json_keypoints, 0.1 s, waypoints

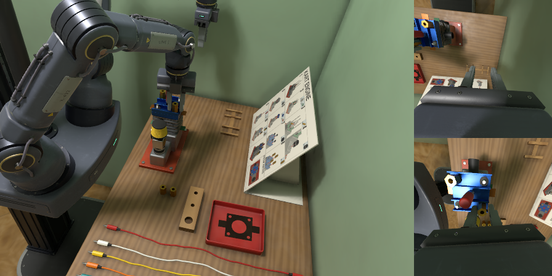R 361 138 1017, 0 0 -100, 99 15 0, 26. L 389 379 1135, 0 0 -100, 0 100 0, 36. Base. Camera 543 -636 1623, -7 73 -68, 98 18 10
{"right": {"points": [361.2, 137.4, 1137.4, 338.0, 134.1, 1017.5, 383.7, 140.9, 1017.4]}, "left": {"points": [388.7, 378.8, 1254.5, 389.1, 406.6, 1134.5, 388.9, 350.5, 1134.6]}, "base": [0.0, 0.0, 0.000]}

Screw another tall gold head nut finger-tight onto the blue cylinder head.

{"right": {"points": [360.5, 138.5, 1138.0, 341.4, 124.3, 1018.1, 378.4, 152.0, 1017.8]}, "left": {"points": [388.2, 377.8, 1254.7, 388.6, 406.1, 1134.8, 388.6, 350.1, 1134.7]}, "base": [0.7, -0.4, 0.000]}
